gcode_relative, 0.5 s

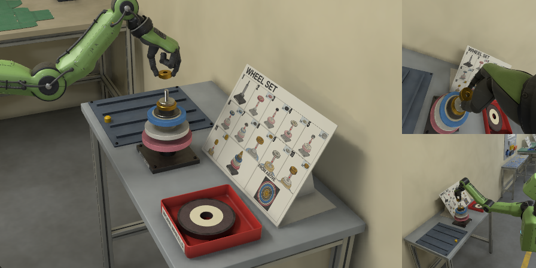R 651 -471 267, 0 1 -100, 73 -68 0, 20, tips 15 22 124, 15 69 125, 6 45 63, -10 43 56. Base. Camera -304 -1609 930, 60 62 -50, 73 -69 2

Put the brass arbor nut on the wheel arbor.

G91 G1 X-7.1 Y-10.2 Z-15.6 A-0.1 B0.1 C-3.0 S4.9
